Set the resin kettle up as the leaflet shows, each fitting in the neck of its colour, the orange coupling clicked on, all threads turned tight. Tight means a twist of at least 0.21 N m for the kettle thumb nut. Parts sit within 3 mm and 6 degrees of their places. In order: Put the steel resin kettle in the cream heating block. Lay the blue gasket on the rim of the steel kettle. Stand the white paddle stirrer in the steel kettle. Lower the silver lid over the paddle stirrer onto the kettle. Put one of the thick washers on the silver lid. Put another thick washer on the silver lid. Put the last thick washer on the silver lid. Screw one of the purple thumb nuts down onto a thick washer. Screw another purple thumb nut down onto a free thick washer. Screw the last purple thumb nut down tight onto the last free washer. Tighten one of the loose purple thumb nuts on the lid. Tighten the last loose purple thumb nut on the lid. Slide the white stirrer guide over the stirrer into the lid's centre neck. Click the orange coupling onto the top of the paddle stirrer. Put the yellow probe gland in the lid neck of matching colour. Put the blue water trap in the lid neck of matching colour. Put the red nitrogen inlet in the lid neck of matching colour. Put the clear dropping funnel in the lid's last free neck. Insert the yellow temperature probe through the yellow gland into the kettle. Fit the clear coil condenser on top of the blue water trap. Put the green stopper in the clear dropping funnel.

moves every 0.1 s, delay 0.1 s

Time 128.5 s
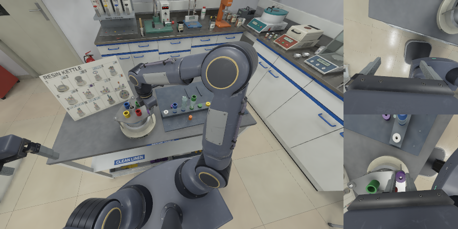C555 R466629344500600500545500411026e524537303 L388598271500600500593500537110e414544198 E478555

R501500500501552501500
R501500500501552501500
R501500500501541501500
R501500500501520501500
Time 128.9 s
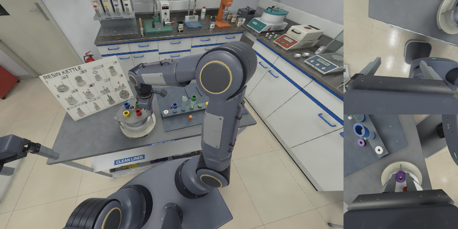C555 R466629344500600500471500404026e520536300 L388598271500600500593500537110e414544198 E478555

hold
hold
R501499500501500500510
hold
hold
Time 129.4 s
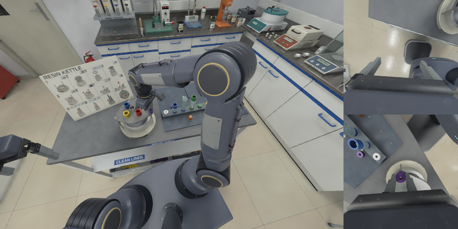C555 R466629344500600500462500408026e520536299 L388598271500600500593500537110e414544198 E478555

hold
R501500500
hold
hold
hold
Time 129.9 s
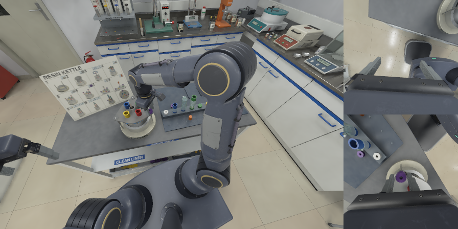C555 R466629344500600501462501408036e520536299 L388598271500600500593500537110e414544198 E478555

R502486499
R503473499500500501506
R507473500500498501500
R511482502500495500500
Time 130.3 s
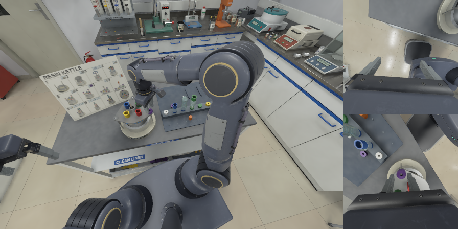C555 R467621344499600501463501407036e524535297 L388598271500600500593500537110e414544198 E478555

R515492503500489500500
R518498503500484500500
R522501504500482500500
R525503505500482500500
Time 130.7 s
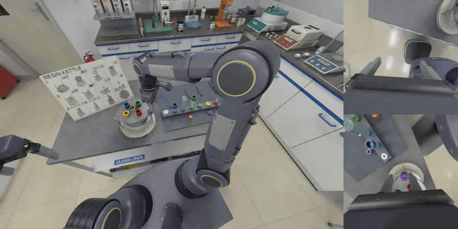C555 R474619346499600501483501401042e530535297 L388598271500600500593500537110e414544198 E478555

R526503505500481500500
R525503505500481500500
R525503505500482500500
R526503505500482500500
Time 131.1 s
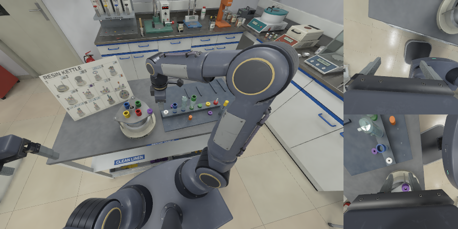C555 R485621349499600501511501401042e537535297 L388598271500600500593500537110e414544198 E478555

R526502505500481499500
R526502505500481499500
R525503505500481500500
R525503505500481500500
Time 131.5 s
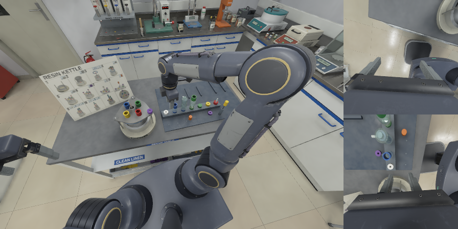C555 R496622351499600500539501408042e543535295 L388598271500600500593500537110e414544198 E478555

R525503505500481500500
R525503505501481500500
R522502504501481500500
R521502504500481500500
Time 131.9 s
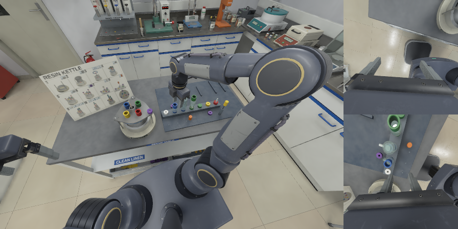C555 R505624353499600501563501422042e548535294 L388598271500600500593500537110e414544198 E478555

R524503505500481500500
R529503506500481500500
R530504506500481499500
R529505505500482499500
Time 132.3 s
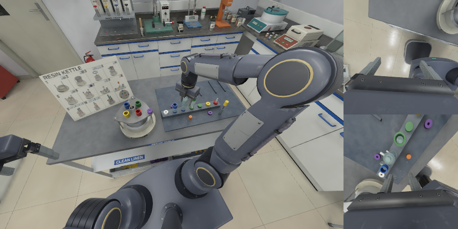C555 R517625356499600500583501444042e551535292 L388598271500600500593500537110e414544198 E478555

R529507506500482500500
R529509506500481500500
R525510505501481500500
R521511504501481500500
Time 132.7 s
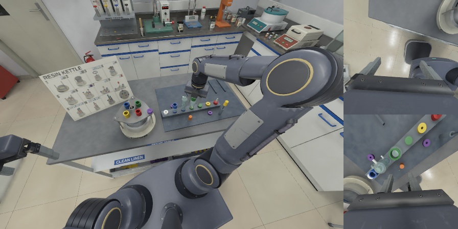C555 R529629358499600500595501469042e553536292 L388598271500600500593500537110e414544197 E478555

R522512504500481500500
R524514504500482499500
R525514505501482499500
R525514505500481500500
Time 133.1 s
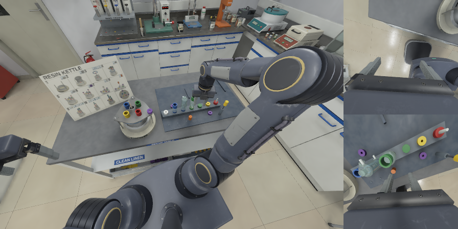C555 R539635360499600500600501496042e553536294 L388598271500600500593500537110e414544197 E478555

R525514505500481500500
R525515505501481500500
R525514505501481500500
R525514505500481499500
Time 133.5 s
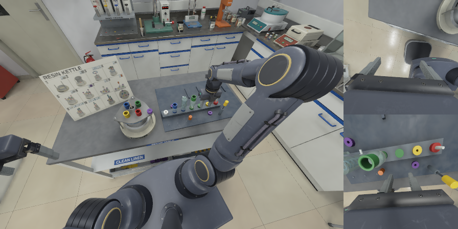C555 R549642363499600500597501525042e554538299 L388598271500600500593500537110e414544197 E478555

R525514505500481499500
R524514505501482500500
R520512504501485500500
R516508503500488500500
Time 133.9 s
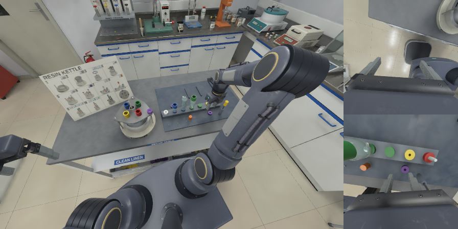C555 R559648365499600500587501549042e555540304 L388598271500600500593500537110e414544197 E478555

R509504501500493500500
R503501500
hold
hold
hold
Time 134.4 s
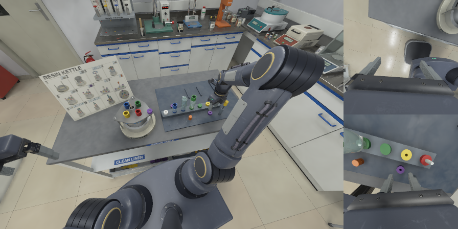C555 R562649365499600500584501554042e555541305 L388598271500600500593500537110e414544197 E478555

hold
R499500499
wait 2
R500499499
hold
R500501499
R500513499500500499500
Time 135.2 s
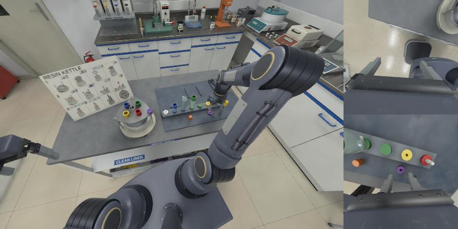C555 R561649365499600500584501554042e555541305 L388598271500600500593500537110e414544197 E478555

R500525499
R500527499
R500524499
R501519499
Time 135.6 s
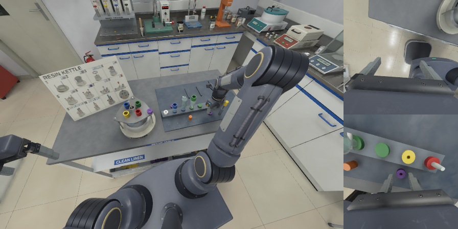C555 R561660365500600500584500554042e555544312 L388598271500600500593500537110e414544197 E478555

R501514499
R500507499
hold
hold
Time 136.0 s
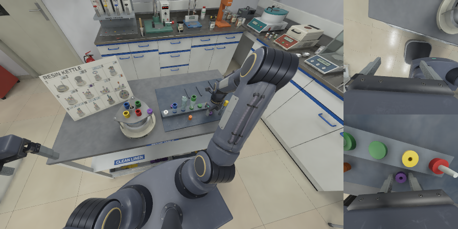C555 R561664365500600500584500554042e555546315 L388598271500600500593500537110e414544197 E478555

R501499500501500500460
R501499500500500500460
R500499499500500500460
hold
R500499499500500500468
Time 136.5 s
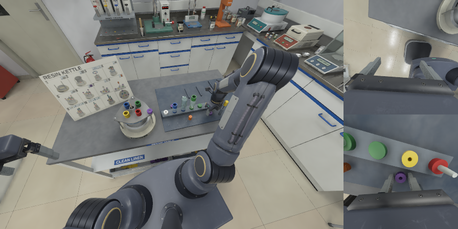C555 R561664365500600500584500554027e555546315 L388598271500600500593500537110e414544197 E478555

hold
hold
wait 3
R500486499
R500470499
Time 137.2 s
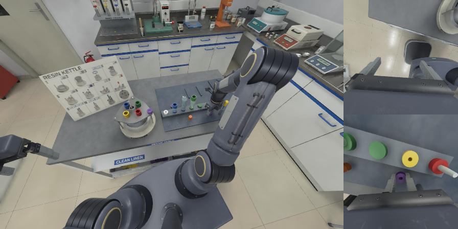C555 R561664365500600500584500554026e555545313 L388598271500600500593500537110e414544197 E478555

R499458499
R496455498500499500500
R488463496500494500500
R479474494500488500500
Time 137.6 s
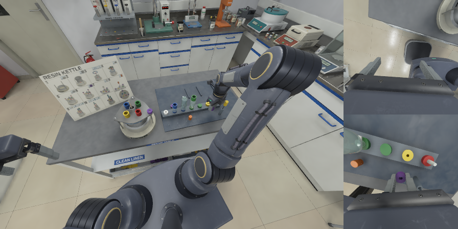C555 R560646365500600500583500556026e555539301 L388598271500600500593500537110e414544197 E478555

R470482492500484500500
R465484491500482500500
R464485490499481500500
R463484491500481500500
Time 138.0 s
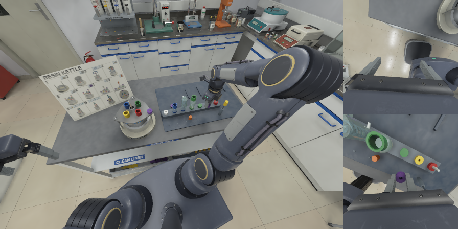C555 R547638362500600500567499574026e555537296 L388598271500600500593500537110e414544198 E478555

R463484491500481500500
R463484491500481500500
R464484491500481500500
R465485491499481500500
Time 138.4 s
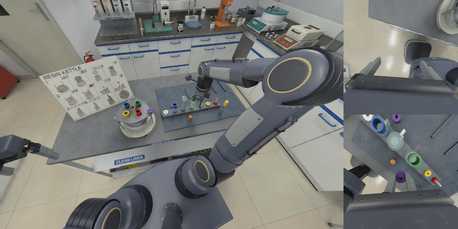C555 R531631358501600501543499590026e555536293 L388598271500600500593500537110e414544198 E478555

R464486491499481501500
R464487491500481501500
R464487490500482500500
R462487490500481500500
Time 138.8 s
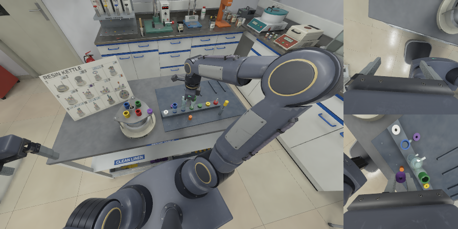C555 R515626355501600500516500599026e553536294 L388598271500600500593500537110e414544197 E478555

R462488491500481500500
R463489491500481501500
R462489490500481501500
R461489490500482500500
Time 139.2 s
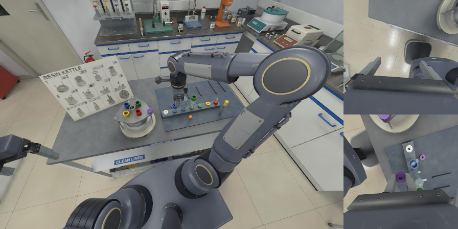C555 R499621351501600500488500599026e549536298 L388598271500600500593500537110e414544197 E478555

R462489490500481500500
R466490491500481500500
R467490491500482500500
R466490491500482501500
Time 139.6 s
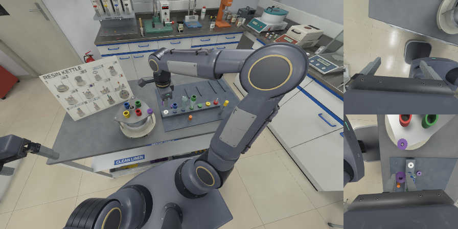C555 R482616347501600501460500592026e541537303 L388598271500600500593500537110e414544197 E478555

R465490491500481501500
R464489491500481500500
R464489491500482500500
R465490490500481500500
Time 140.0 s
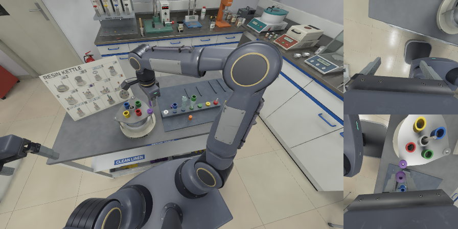C555 R467612344501600501436500577026e533539307 L388598271500600500593500537110e414544197 E478555

R467490491500481500500
R471491493500482501500
R473492493500485501500
R475495493500489500500
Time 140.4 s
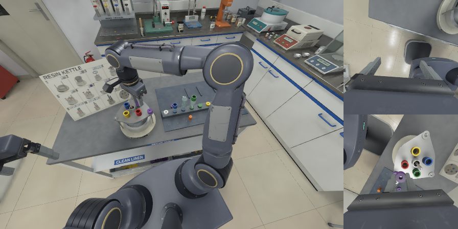C555 R452608341500600500417500556026e523541311 L388598271500600500593500537110e414544197 E478555

R475500493500490500500
R476506493500490500500
R475511493500487500500
R472514492500483501500
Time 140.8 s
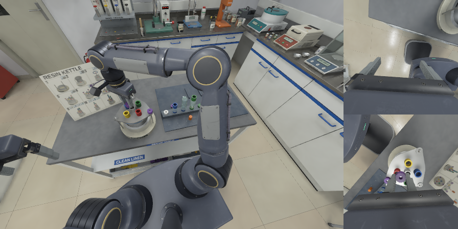C555 R441609338501600500410501543026e513545314 L388598271500600500593500537110e414544197 E478555

R468517491500481501500
R466518491500481501500
R470516492500484500500
R477512494501485500500
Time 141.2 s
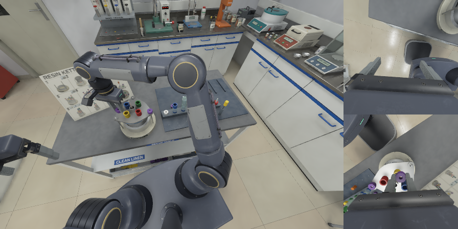C555 R427616335501600500401501517026e501551317 L388598271500600500593500537110e414544197 E478555

R488506496500473501500
R498501499500458501500
R502499500500451500500
R501499499500450500500
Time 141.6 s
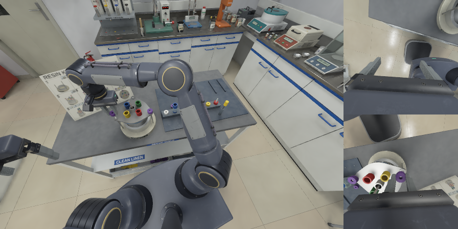C555 R422619334500600501405501468026e499555320 L388598271500600500593500537110e414544197 E478555

R501499500500451500500
R502499500500454500500
R502500499500471500500
R501500499500490500500
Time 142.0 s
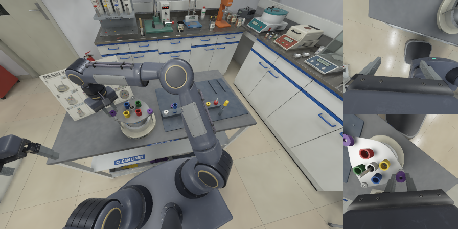C555 R422619334500600501447501415026e500557323 L388598271500600500593500537110e414544197 E478555

hold
hold
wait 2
R503499500
hold
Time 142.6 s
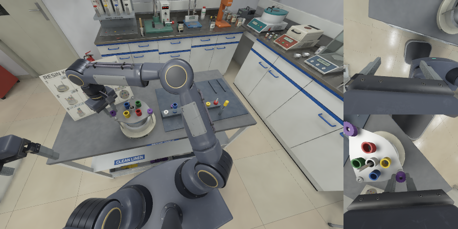C555 R422619334501600501450501413026e500557323 L388598271500600500593500537110e414544197 E478555

hold
R502499499
hold
hold
R497507502499500501500
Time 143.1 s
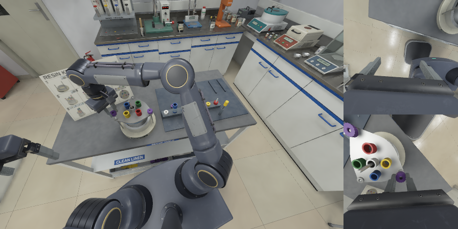C555 R423619334501600501450501413026e500557323 L388598271500600500593500537110e414544197 E478555

R494515504
R496517503
R499514500
R501512499
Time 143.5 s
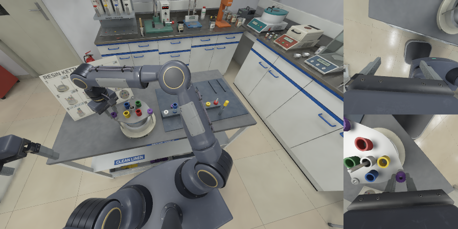C555 R421626335500600500450500413026e498560325 L388598271500600500593500537110e415544197 E478555

R501509500
R502505500
R502503499
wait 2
R502503499499522500500
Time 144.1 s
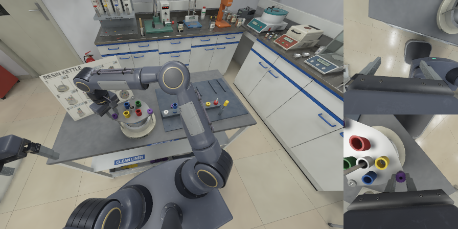C555 R420628335500600500450500413026e498560325 L388598271500600500593500537110e414544197 E478555

R502503499499545500500
R502503499500555500500
R502503499499555500500
R502503499499557500500
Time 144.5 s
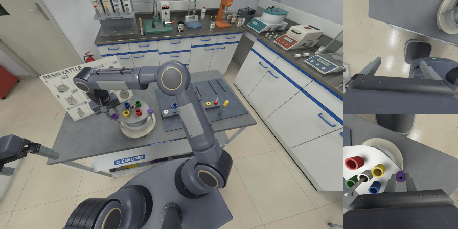C555 R420628335499600500409499459026e497557321 L388598271500600500593500537110e414544198 E478555

R502503499499557500500
R502503499499556499500
R502503499499556499500
R502503499499557500500
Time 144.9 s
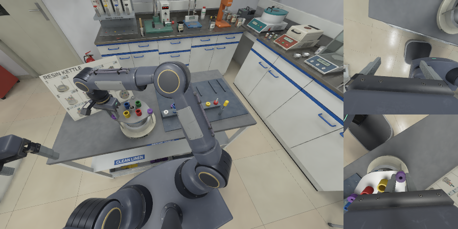C555 R420628335499600500408499540026e495554316 L388598271500600500593500537110e414544198 E478555

R502503499499556500500
R502503499499556499500
R502503499499556499500
R502503499499556500500
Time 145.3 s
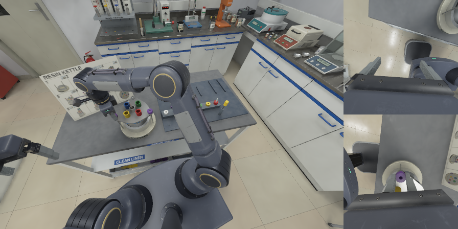C555 R420628335499600500468500595026e493552311 L388598271500600500593500537110e414544198 E478555

R502503499499555500500
R502503499499555499500
R502503499499555500500
R502503499499556500500
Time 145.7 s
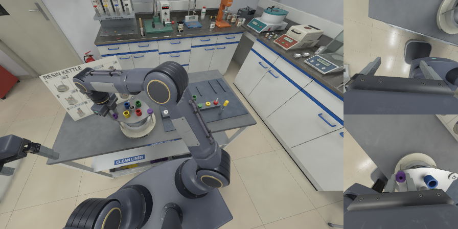C555 R420628335499600501547500588026e491550306 L388598271500600500593500537110e414544198 E478555

R502503498499556500500
R502503498499555500500
R502503498499557500500
R502503498499556500500
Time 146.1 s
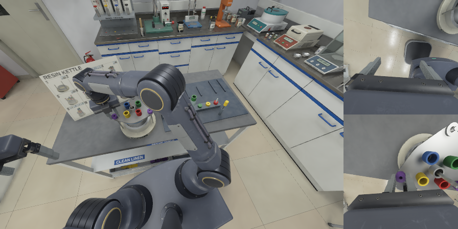C555 R420628335500600501597500525026e488550300 L388598271500600500593500537110e414544198 E478555

R502503498499555500500
R502502498499555500500
R502502498499557500500
R502501498499555501500
